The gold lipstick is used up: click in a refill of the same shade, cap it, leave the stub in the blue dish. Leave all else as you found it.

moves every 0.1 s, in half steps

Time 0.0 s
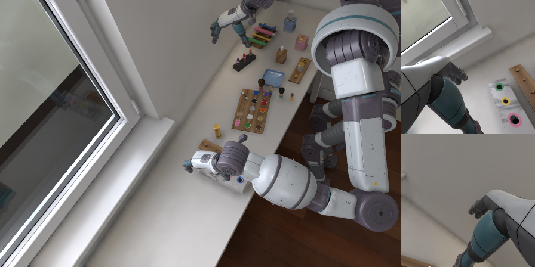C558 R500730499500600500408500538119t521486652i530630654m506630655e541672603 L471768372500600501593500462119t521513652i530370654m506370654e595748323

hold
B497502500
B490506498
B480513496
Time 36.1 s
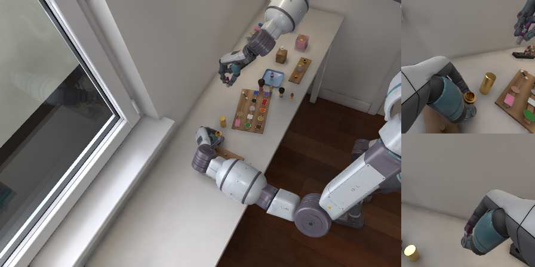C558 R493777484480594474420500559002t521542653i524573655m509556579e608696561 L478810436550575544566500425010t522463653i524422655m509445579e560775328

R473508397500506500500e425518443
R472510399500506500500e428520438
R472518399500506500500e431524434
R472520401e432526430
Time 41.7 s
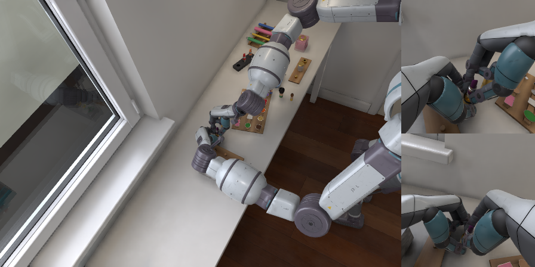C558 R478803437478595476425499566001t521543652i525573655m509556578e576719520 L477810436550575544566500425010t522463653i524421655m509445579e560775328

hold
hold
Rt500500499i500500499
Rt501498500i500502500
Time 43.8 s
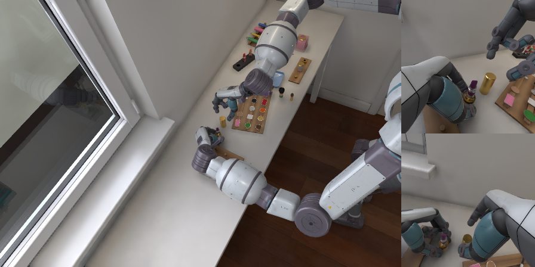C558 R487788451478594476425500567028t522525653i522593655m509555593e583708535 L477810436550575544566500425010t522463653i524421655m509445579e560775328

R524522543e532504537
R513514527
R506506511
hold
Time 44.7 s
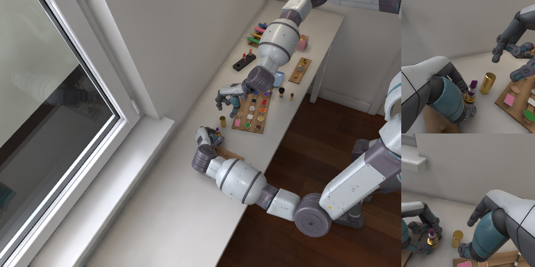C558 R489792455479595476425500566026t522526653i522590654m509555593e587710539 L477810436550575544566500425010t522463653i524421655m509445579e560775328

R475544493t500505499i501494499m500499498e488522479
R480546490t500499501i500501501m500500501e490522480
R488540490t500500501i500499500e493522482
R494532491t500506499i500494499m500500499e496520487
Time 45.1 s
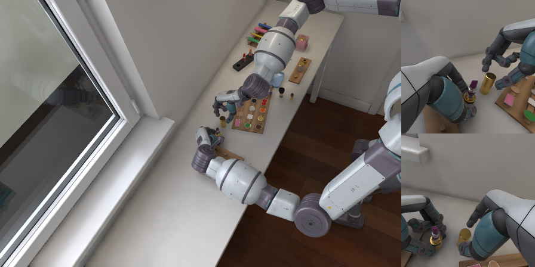C558 R485800454479595476425500566022t522528653i522588654m509554592e585715535 L477810436550575544566500425010t522463653i524421655m509445579e560775328

R494524497t500502500i500499500m500500501e498514491
R496512497t500499500
hold
R500500500
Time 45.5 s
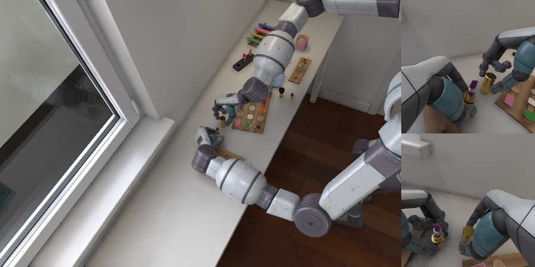C558 R484804453478595476425500566021t522529653i522587655m509554593e585717533 L477810436550575544566500425010t522463653i524421655m509445579e560775328

Rt500501500i500499500
Rt500505500i500496500
Rt500509500i501492500
Rt500511500i501490500
Rt500501500i500498500m500500499
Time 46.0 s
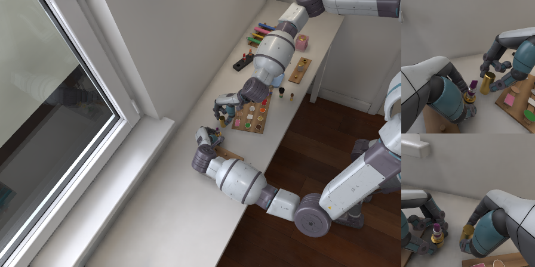C558 R484804453478595476425500566011t522536653i523581655m509554593e585717533 L477810436550575544566500425010t522463653i524421655m509445579e560775328

Rt501505498i501494498m500500497
Rt501511496i502488496m500499496
Rt501515496i502486496m500500496
Rm500500496
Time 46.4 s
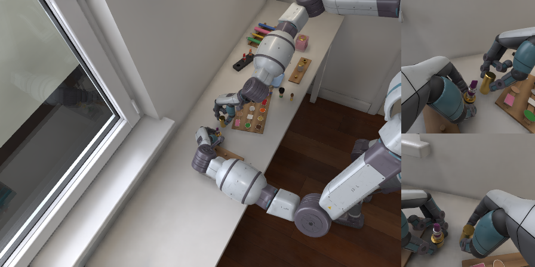C558 R484804453478595476425500566010t522536652i523579654m509554590e585717533 L477810436550575544566500425010t522463653i524421655m509445579e560775328

Rt501515496m500500496
Rm500500496
Ri502486496m500500496
hold
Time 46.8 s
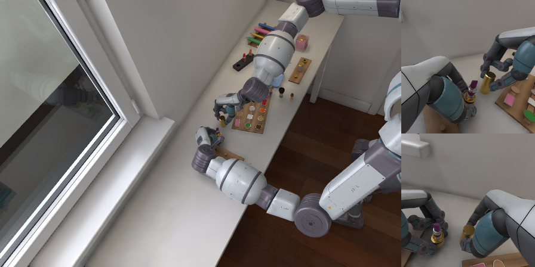C558 R484804453478595476425500566009t521537652i523579654m509554584e585717533 L477810436550575544566500425010t522463653i524421655m509445579e560775328

Rm500500496
R500490500
R500474500
R500450500t502514496m500501498e500470512
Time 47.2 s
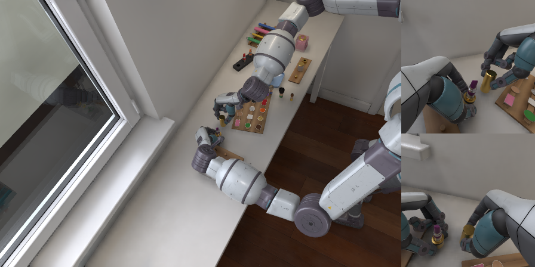C558 R484802453478595476425500566009t521537652i523579654m509554580e585716534 L477810436550575544566500425010t522463653i524421655m509445579e560775328

R500430500500498500500e497456514
R497410495e495446513
R495410485e489450504
R489436459e475468481
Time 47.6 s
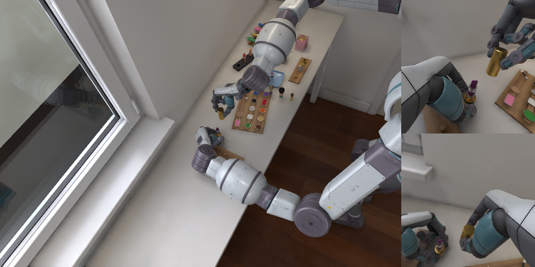C558 R484784452478594475425500566010t521537652i523579654m509555579e584706536 L477810436550575544566500425010t522463653i524421655m509445579e560775328

R485470440e465488459
R486492446e471500460
R488498465e481502472
R497502485
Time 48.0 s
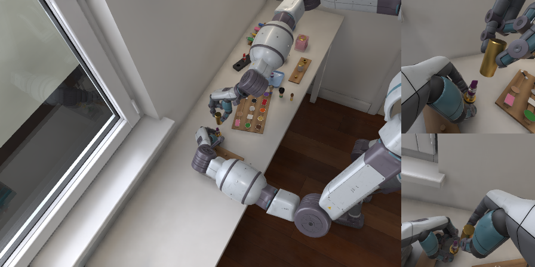C558 R481780441479595475425500566010t521537652i523579654m509555579e578705529 L477810436550575544566500425010t522463653i524421655m509445579e560775328

hold
R500500500
hold
hold
hold
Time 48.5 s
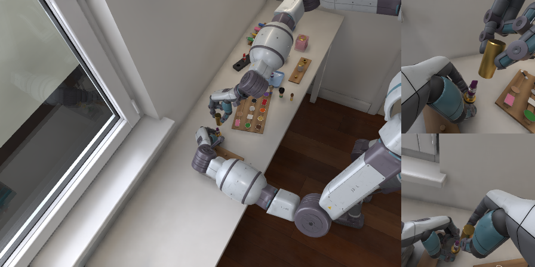C558 R481780441478595475425500566010t521537652i523579654m509555579e578705529 L477810436550575544566500425010t522463653i524421655m509445579e560775328

R496502497
R493504493
R490506488502502502500
R489508484503502505500
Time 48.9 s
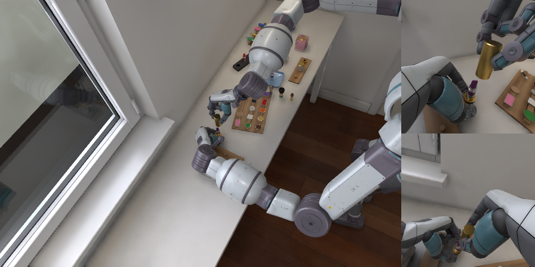C558 R480781439478594476425499566010t521537652i523579654m509555579e577706527 L477810436550575544566500425010t522463653i524421655m509445579e560775328

R491508484
R492506490502500502500
R494510497
R498522500e497506493
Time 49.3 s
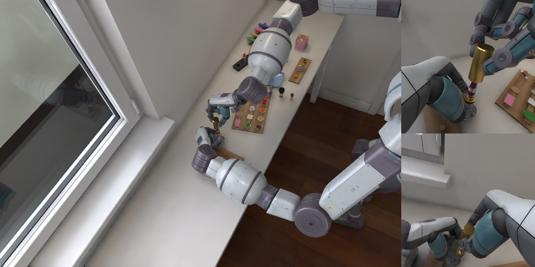C558 R478782437476594477425497566010t521537652i523579654m509555579e575707524 L477810436550575544566500425010t522463653i524421655m509445579e560775328

R500536500e499512494
R500544500t503514496m500501500
R500546500
R500540500
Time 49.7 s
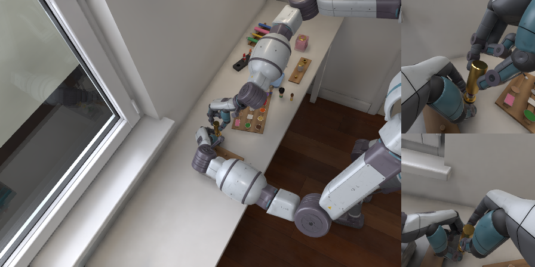C558 R478790437476594477425497566010t522537652i523579654m509556579e575712523 L477810436550575544566500425010t522463653i524421655m509445579e560775328

R498530500
R498522500e499508496
R500516500e499502496
R500512502
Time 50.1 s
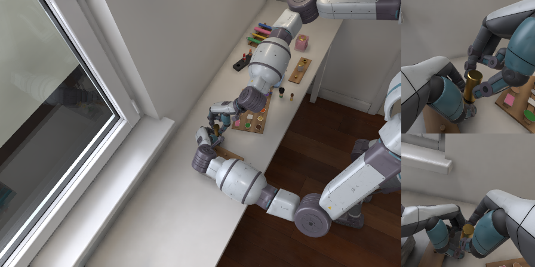C558 R478796437476594477425497566010t523537652i523579654m509556579e575714522 L477810436550575544566500425010t522463653i524421655m509445579e560775328

R500512502
hold
R500506500
hold
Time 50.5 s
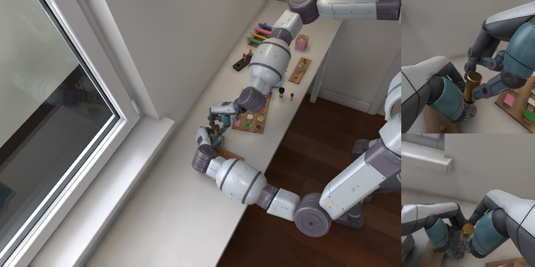C558 R478797437476594477425497566010t523537652i523579654m509556579e576715522 L477810436550575544566500425010t522463653i524421655m509445579e560775328

Rt501519494i503481494
Rt503534487i506466486m500499502
Rt505547477i509454476m500499501
Rt506547477i509454475
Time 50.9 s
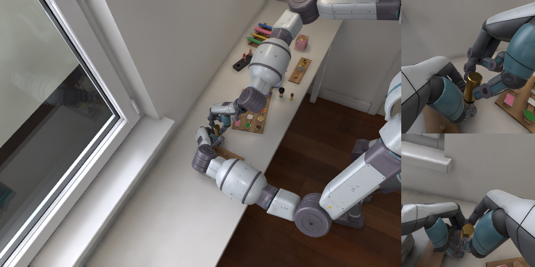C558 R478797437476594477425497566008t522538652i525578654m509555580e576715522 L477810436550575544566500425010t522463653i524421655m509445579e560775328

R498504500t507548477i508454475m500500499
R498510500
R498518500m500501499
R500526502
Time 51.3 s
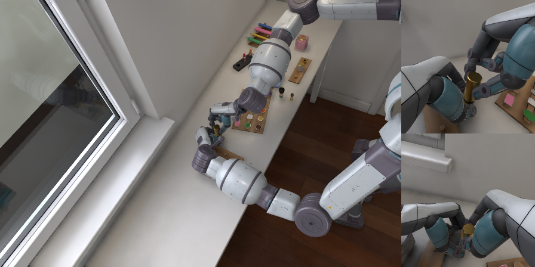C558 R478797437476594477425497566008t522538652i523579654m509555579e576715521 L478810436550575544566500425010t522463653i524421655m509445579e560774328

R500532502
hold
hold
Rt506548476
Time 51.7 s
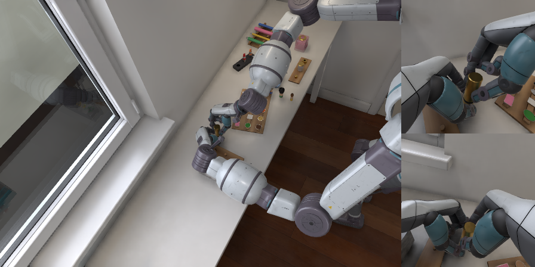C558 R478799437475594477425497566009t523538652i523578654m509556579e576717521 L478810436550575544566500425010t522463653i524421655m509445579e560775328

hold
hold
R498512500
R498506500
R498500500
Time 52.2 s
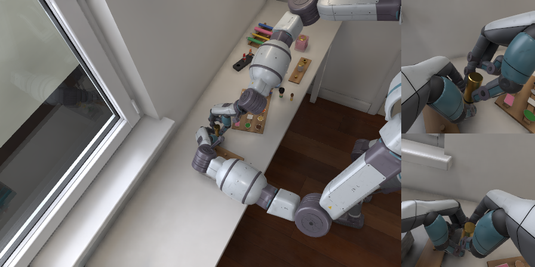C558 R479799437476594477425497566008t522538652i523578654m509556579e576717521 L478810436550575544566500425010t522463653i524421655m509445579e560775328

R498496500e494490499
R498496500
R498496500
hold
